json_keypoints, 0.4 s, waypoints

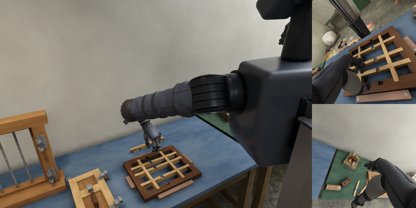R 460 -312 1485, 0 0 -100, 100 0 0, 96, tips 15 -12 123, 21 106 124, 4 106 125, -13 107 122, -28 104 102. L 471 361 974, 0 0 -100, 80 60 0, 31, tips 15 -24 124, 24 -70 125, 6 -70 125, -9 -41 66, -21 -39 60. Base. Camera -445 432 1653, 90 -10 -41, -13 -99 -4
{"right": {"points": [460.2, -312.1, 1605.5, 402.2, -311.9, 1485.5, 518.2, -312.0, 1485.5], "thumb": [14.9, -12.1, 123.1], "index": [21.1, 105.7, 124.2], "middle": [3.9, 106.3, 125.3], "ring": [-12.5, 106.7, 121.6], "little": [-28.1, 104.4, 102.2]}, "left": {"points": [471.4, 361.0, 1093.8, 491.8, 376.2, 973.8, 450.7, 345.7, 973.8], "thumb": [14.9, -23.7, 124.2], "index": [23.9, -70.0, 125.3], "middle": [6.2, -69.8, 125.3], "ring": [-9.5, -40.5, 66.0], "little": [-21.2, -38.6, 59.8]}, "base": [0.0, 0.0, 0.000]}

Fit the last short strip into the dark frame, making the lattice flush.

{"right": {"points": [460.4, -311.5, 1605.2, 402.4, -311.3, 1485.2, 518.4, -311.4, 1485.3], "thumb": [14.9, -12.0, 123.1]}, "left": {"points": [493.0, 365.5, 1093.5, 504.5, 387.8, 973.4, 480.4, 342.3, 973.7], "thumb": [15.1, -23.8, 124.2], "index": [23.9, -70.5, 125.2], "middle": [6.2, -70.4, 125.3], "ring": [-9.5, -40.6, 66.1], "little": [-21.0, -38.6, 59.8]}}
